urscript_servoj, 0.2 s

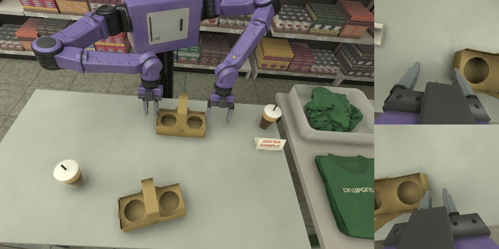R joints 94 58 79 133 -80 -106 137, 427 -194 75, 31 -15 -94, -45 -90 0, 30. L joints 118 27 48 104 -80 -47 63, 556 72 58, 38 -19 -91, -45 -89 0, 80. Torso joints 689. Base. Camera 981 -317 767, -51 28 -81, 40 91 7
servoj([1.6478, 1.0094, 1.3794, 2.3241, -1.3895, -1.8484, 2.3909]) # right
rq_move(172) # right
servoj([2.0550, 0.4658, 0.8443, 1.8137, -1.3914, -0.8157, 1.0945]) # left
rq_move(37) # left
set_torso([0.689])
set_base([0.000, 0.000, 0.0000])

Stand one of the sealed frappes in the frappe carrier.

servoj([1.6329, 1.0664, 1.4071, 2.3586, -1.3825, -1.8653, 2.3708]) # right
servoj([2.0597, 0.4995, 0.8447, 1.8067, -1.3657, -0.8220, 1.0426]) # left
